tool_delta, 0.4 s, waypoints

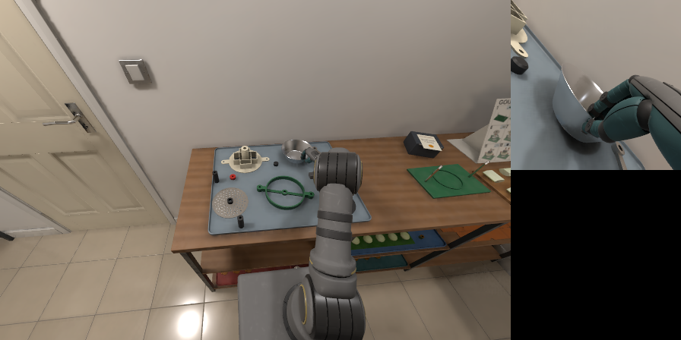R 228 611 635, -16 88 44, -31 -47 83, 0, tips 12 36 104, 19 45 105, 5 45 105. Base. Head -6 47. Camera 662, 0 73 68, 100 0 0

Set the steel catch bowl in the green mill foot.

R501501499492500500500t505534479i498483492m498484490 B500500500 E499500
